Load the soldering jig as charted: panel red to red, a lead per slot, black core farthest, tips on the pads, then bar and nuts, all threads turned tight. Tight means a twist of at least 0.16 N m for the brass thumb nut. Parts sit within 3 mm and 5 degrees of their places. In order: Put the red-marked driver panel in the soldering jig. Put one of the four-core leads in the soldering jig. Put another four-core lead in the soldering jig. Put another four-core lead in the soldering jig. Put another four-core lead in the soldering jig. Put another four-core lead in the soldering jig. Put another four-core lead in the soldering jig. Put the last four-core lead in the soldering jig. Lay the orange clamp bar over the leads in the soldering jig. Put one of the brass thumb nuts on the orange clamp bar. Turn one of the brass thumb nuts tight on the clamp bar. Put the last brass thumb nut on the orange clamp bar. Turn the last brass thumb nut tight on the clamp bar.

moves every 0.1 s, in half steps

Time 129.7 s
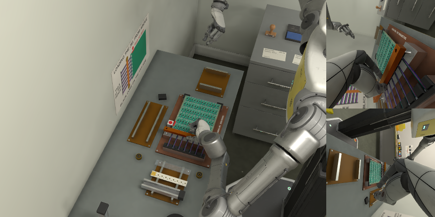C550 R558816615442577472543500410003t516537635i517565636m507547580r489543571e650739636 L535850501442576528468510406004t516464634i518436635m507451568r489453560e550791380

hold
hold
L502506498
L502512498
L502514498
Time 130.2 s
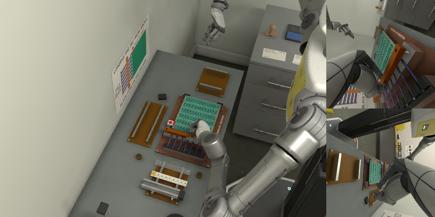C550 R558816615442577472543500410003t516537635i517565636m507547580r489543571e650739636 L535852501442576528468510406004t516464634i518436635m507451568r489453560e551792380

L502514498
L502514498502498502500
L502514498
hold
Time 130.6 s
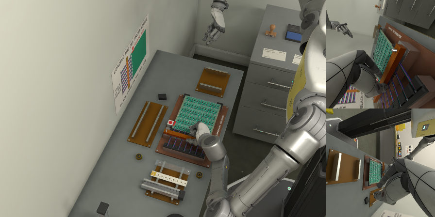C550 R558816615442577472543500410003t516537635i517565636m507547580r489543571e650739636 L535855501441576528468511406004t516464634i518436635m507451568r489453560e554795380

hold
hold
L500500498t503489497i501510497
Lt500501500i500501500
Li500499500
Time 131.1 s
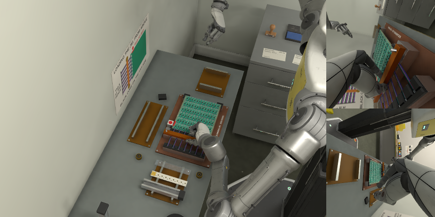C550 R558816615442576472543500410003t516537635i517565636m507547580r489543571e650739636 L535856501441575529468511406006t516465634i518434636m507451568r489453560e554795380

L502500498t500501500
Lt500501500
Li500500499
Lt499505500i500495500m500500501
Lt499507500i499493500m500501506r500502505
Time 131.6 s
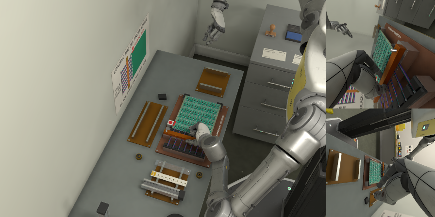C550 R558816615442576472543500410003t516537635i517565636m507547580r489543571e650739636 L535856501441575529468511406011t516468634i518431636m507451568r489453560e554795380

Lt499508500
Li499498500m499500506r500501506
Lt499505501m499500506r500501506
Li499501500m500500502r500501505
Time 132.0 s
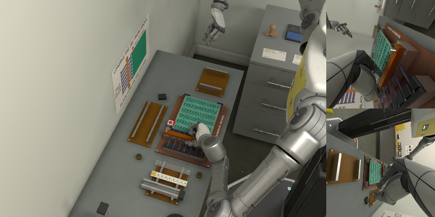C550 R558816615442577472543500410003t516537635i517565636m507547580r489543571e650739636 L535856501441576528468511406020t514475634i517427636m507452577r489456569e554795380

Lt500498500m500500502
Lt501496500m500500502r500501502
Lm500501504
L502490498t500502500i500496500m500500502
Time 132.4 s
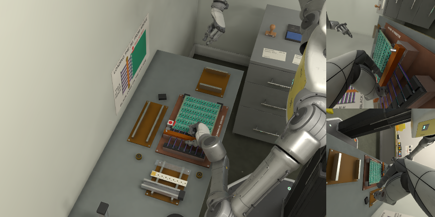C550 R558816615442576472543500410003t516537635i517565636m507547580r489543571e650739636 L535856501441576529468511406016t515472634i516427636m507453579r489457571e554795380

L502474498t499505500i500495500m500500502
L503456493500498500500e471466498
L506442487498492498500e470462494
L511446463496484499500e491470477
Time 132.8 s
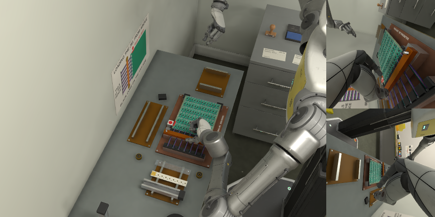C550 R558816615442577472543500410003t516537635i517565636m507547580r489543571e650739636 L535846499440576526472510405023t514477634i516422636m507453581r489457572e550790379

L522464433496478501500e524484455
L527484409496472501500
L529494399494470501500
L527508399494470501500
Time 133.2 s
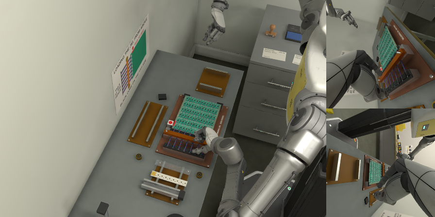C550 R558816615442576472543500410003t516537635i517565636m507547580r489543571e650739636 L540843483437577513488507401023t514477634i516422636m507453581r489457572e558788367

L526524405494470501500
L525544418494470501500e566516463
L518560437494472501500
L514562457496476501500
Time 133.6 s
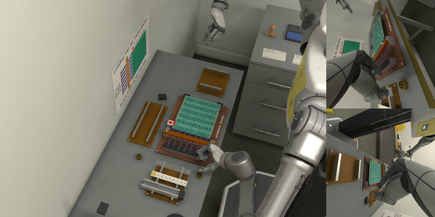C550 R558816615442576472543500410003t516537635i517565636m507547580r489543571e650739636 L544851465436577497509503400023t514477634i516422636m507453581r489457572e572790358

L509548474496482501500
L505530485498490500500
hold
hold
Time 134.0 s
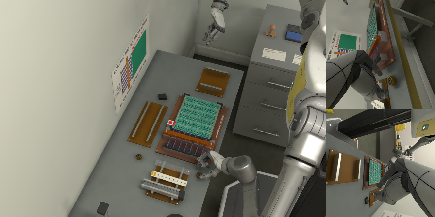C550 R558816615442577472543500410003t516537635i517565636m507547580r489543571e650739636 L545858461437577490518502402023t514477634i516422636m507453581r489457572e577795358

hold
L502514500
L502526500
L502530498
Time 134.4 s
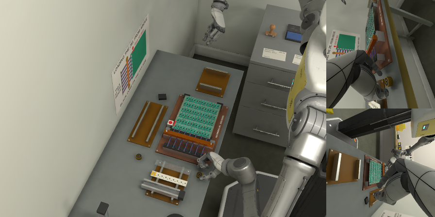C550 R558816615442577472543500410003t516537635i517565636m507547580r489543571e650739636 L545862462437577490518502402023t514477634i516422636m507453581r489457572e578796359

L502526498
L502516498
hold
hold
Lt501496500i500503500
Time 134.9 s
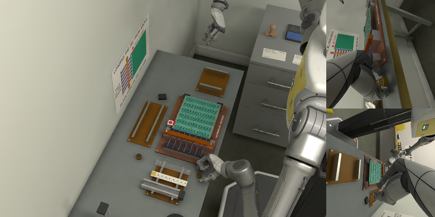C550 R558816615442577472543500410003t516537635i517565636m507547580r489543571e650739636 L545865461437577490517502402023t514477634i516422636m507453581r489457572e580797360

Lt501493500i500506500
Li500506500
Lt501495500i500507500
Lt501495500i500506500
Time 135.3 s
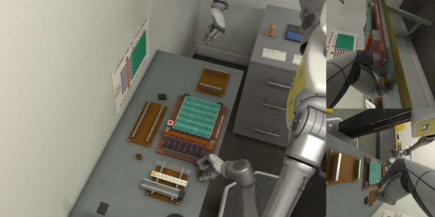C550 R558816615442577472543500410003t516537635i517565636m507547580r489543571e650739636 L545865461437577490517502402012t515470634i516430636m507453581r489457572e580797360

Li501507500
Lt500498499i500505499
Lt501491497i502511496m500500497r500499498
Lt501483495i502517494r500500497
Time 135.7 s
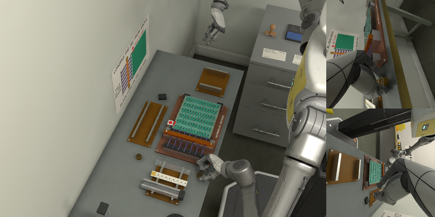C550 R558816615442577472543500410003t516537635i517565636m507547580r489543571e650739636 L545865461437577490517502402010t515469634i517433635m507453579r489456570e579797360

Lt502480494i503517494m500500496r500500497
L502496500t502480494m500500497r500500497
L502484500t502480494i503517494m500500497r500500497e488492500
L502468500t502480494m500500497r500500497
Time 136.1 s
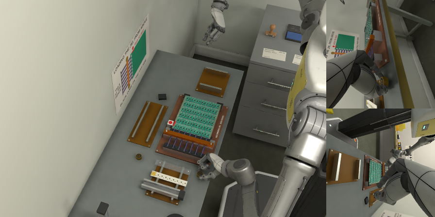C550 R558816615442576472543500410003t516537635i517565636m507547580r489543571e650739636 L545863462437577490517502402009t515469634i517434635m507453575r489456566e579797360

L502448500t502480494m500500497r500500497
L503432506t502480494m500500497r500499497
L510420518t502480494m500500497r500499497e473492509
L517420535t502480494m500500497r500499497e469508528
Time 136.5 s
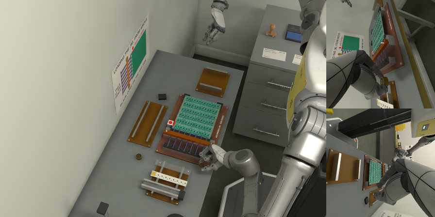C550 R558816615442577472543500410003t516537635i517565636m507547580r489543571e650739636 L546849464437577490517502402009t515469634i517434635m507452571r489455562e575794359

L526442560t502480494m500500497r500499498e475540558
L534468581t502480494m500499497e484568585
L540488592t502480494r500498499e491580602
L540496592t502480494e498574606
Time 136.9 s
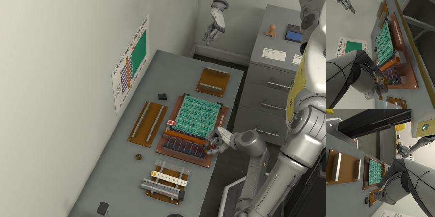C550 R558816615442577472543500410003t516537635i517565636m507547580r489543571e650739636 L552843479437577490517502402010t515468634i517434635m507452568r489454561e571805374

L536508581t502480494e504560595
L531516563t502480494e509544576
L519524537500500500500t502480494
L509526515t502480494
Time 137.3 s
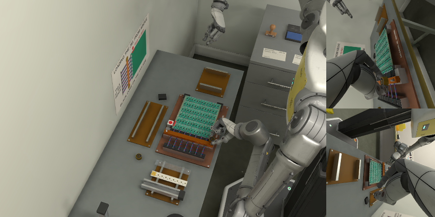C550 R558816615442577472543500410003t516537635i517565636m507547580r489543571e650739636 L559847493436576489518501402010t515468634i517434635m507451568r489453560e573815390

L502518502t502480494
Lt502480494
Lt502480494
Lt502480494
Lt502480494
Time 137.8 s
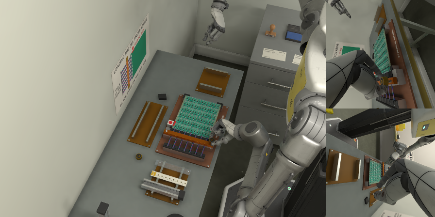C550 R558816615442576472543500410003t516537635i517565636m507547580r489543571e650739636 L559848494437577490518501402010t515468634i517434635m507451568r489453560e574816390

L499502496
L499508496
L502510498
L502508498
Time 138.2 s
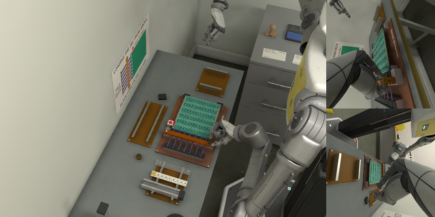C550 R558816615442577472543500410003t516537635i517565636m507547580r489543571e650739636 L558850493437577490518501402010t515468634i517434635m507451568r489453560e574816390

L502504498
hold
hold
Lt502485496i502513496
Lt501495499i501504499
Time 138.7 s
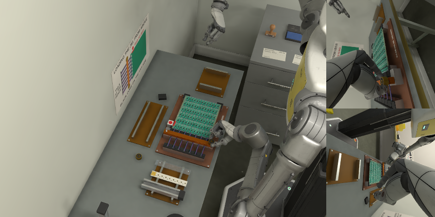C550 R558816615442577472543500410003t516537635i517565636m507547580r489543571e650739636 L558851493437577490518501402010t515469634i517433635m507451568r489453560e575816389

Lt500501500i500499500
hold
Lt500501500
Li500500499
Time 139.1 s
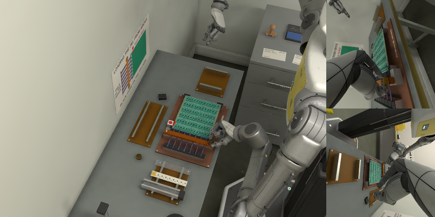C550 R558816615442577472543500410003t516537635i517565636m507547580r489543571e650739636 L558851493437577490518501402013t515471634i517431635m507451568r489453560e575816389

Lt500503500i500497500
Lt499505500i499493500m500501504r500501503
Lt499504500m500501506r500503506
Lt500501500i499497500m500500506r500503507
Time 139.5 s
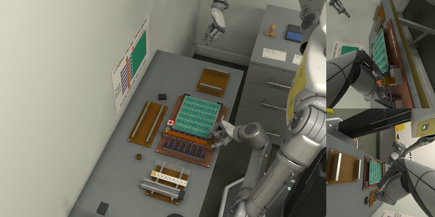C550 R558816615442577472543500410003t516537635i517565636m507547580r489543571e650739636 L558850493437577490518501402020t514475634i516425635m507453573r489455565e575816389

L502500498502500498500m500500507r500502507
L500498498502500489500t500499500m500500502
L497498496502500481500m500500502r500500503
L497496496505500473500m499500502
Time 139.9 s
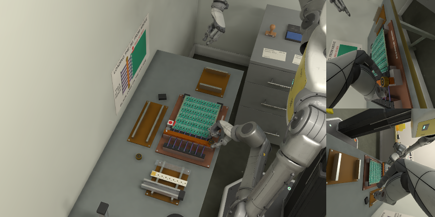C550 R558816615442576472543500410003t516537635i517565636m507547580r489543571e650739636 L558851493444582491518501402019t515474634i516425635m507453577r489457571e573815389

L495496497506500466500m499501504
L495496497507500464500m500500502e466472484
L495496495507498464500m500500502
L495498495507498464500
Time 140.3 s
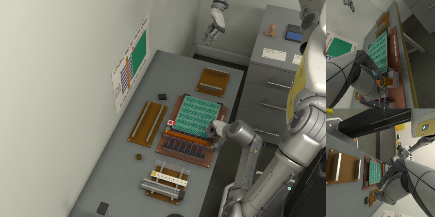C550 R558816615442576472543500410003t516537635i517565636m507547580r489543571e650739636 L558851493467594494519501402019t515474634i516425635m507453580r489457571e568810385

L495498497507500464500
L495498497507500464500
L493498495505500464500
L495498495504500469500
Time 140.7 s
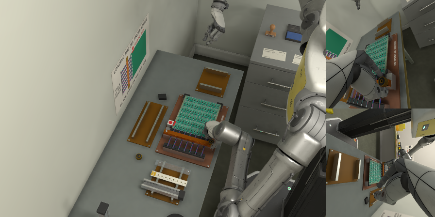C550 R558816615442576472543500410003t516537635i517565636m507547580r489543571e650739636 L558851493489599498519500402019t515474634i516425635m507453580r489457571e562803382

L497498496504500477500
L500498498504500487500
hold
hold
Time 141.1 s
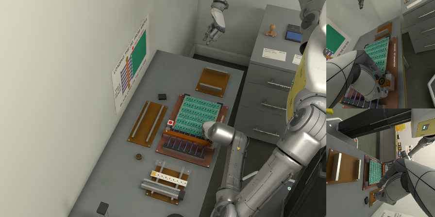C550 R558816615442576472543500410003t516537635i517565636m507547580r489543571e650739636 L558851493500600500519500402019t515474634i516425635m507453580r489457571e559800380

hold
Lt501496500i500503500
L500500498500504500500t501494500i500505500
L500500498500510500500i500505500
L502498498500518500500t501495500i500505500
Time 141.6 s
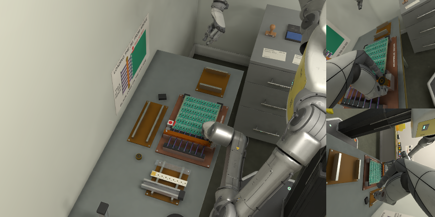C550 R558816615442577472543500410003t516537635i517565636m507547580r489543571e650739636 L558851493500600500517500401013t515470634i516428636m507453580r489457571e558799380

L502498498500532500500t500499500i500505500
L502498500502548500500i500502500
L502500500500574500500t501494498i501506498m500500499r500500499
L502500498500596500500t501487496i502511496m500500497r500500497
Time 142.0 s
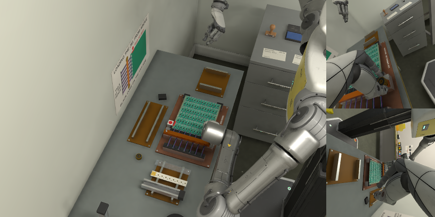C550 R558816615442577473543500410003t516537635i517565636m507547580r489543571e650739636 L558851493500600500481500402011t515469635i517431636m507453580r489457571e545787383

L497498496500606498500t502484495i502513496m500500496
L498498498500606498500t501485496r500500497
L496498499500606498500t501486496m500500497r500500497e423396629
L498496498500606498500t501486496m500500497r500500497
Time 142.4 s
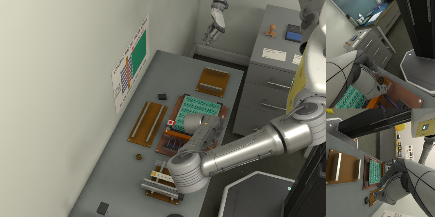C550 R558816615442577472543500410003t516537635i517565636m507547580r489543571e650739636 L558852492499600500419499442008t516467634i517431635m507453576r489456567e523759404

L500496500500608498500t501487497m500500497r500500497
L500496502498608498500t501487497m500500497r500499497
L502496502498610500500t501487497m500500497r500499497e493494620
L502498502498610500500t501487496m500500497
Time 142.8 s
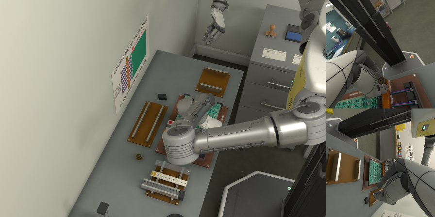C550 R558816615442577473543500410003t516537635i517565636m507547580r489543571e650739636 L558852492500600501401500515009t516467634i517432635m507453572r489456563e519757426

L504498501498608500500t501487496m500500497r500499498
L504498499498608500500t501487496m500499497e510490604
L504498499498608502500t501487496r500499499
L504496499498608502500t501486496m500499499r500499499
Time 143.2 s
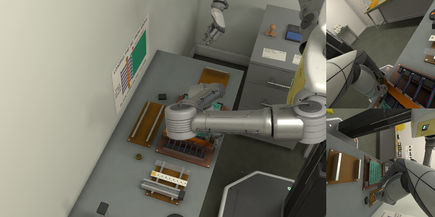C550 R558816615442577472543500410003t516537635i517565636m507547580r489543571e650739636 L557852492500600501440500580009t516468634i517432635m507452568r489455561e521754446

L504496499498608502500t501486496e518484582
L504498499500608500500
L504498499500608500500t501485496
L506498499500610502500t501486496
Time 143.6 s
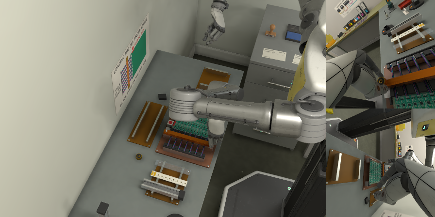C550 R558816615442577472543500410003t516537635i517565636m507547580r489543571e651739636 L557852493501600501512499599010t516468634i517432635m507452568r489454560e524751460

L506498499500610502500
L504498497500606502500
L504496497500594502500
L506496497500576502500
